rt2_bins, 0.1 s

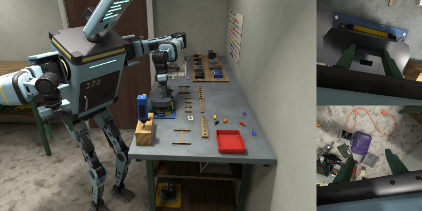R 352 -376 144, 1 0 -100, 17 99 0, 70. L 375 241 107, 8 6 -99, 59 -81 0, 59. Base. Camera 1211 -695 650, -62 65 -44, 74 68 -4

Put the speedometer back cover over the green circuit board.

0 128 128 128 128 128 128 93 128 128 128 128 128 128 141 128 128 128
